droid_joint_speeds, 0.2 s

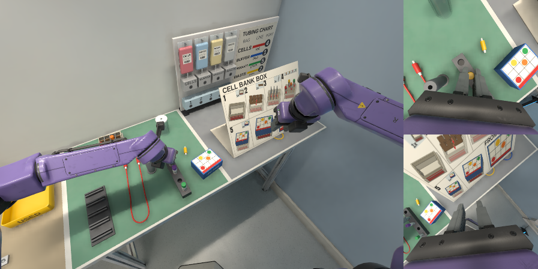R joints 117 76 78 125 51 101 25, 485 -299 233, 42 -5 -91, -13 -99 0, 28. L joints 84 41 84 113 37 79 35, 518 70 66, 41 -16 -90, -37 -93 0, 15. Torso joints 765. Base. Camera 128 -9 629, 66 -8 -75, -11 -99 0

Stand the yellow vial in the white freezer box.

[0.00, 0.00, 0.00, 0.00, 0.00, 0.00, 0.00, 0.70, 0.05, 0.01, 0.02, 0.02, 0.04, 0.04, -0.03, 1.00, 0.000, 0.000, 0.000, 0.00]
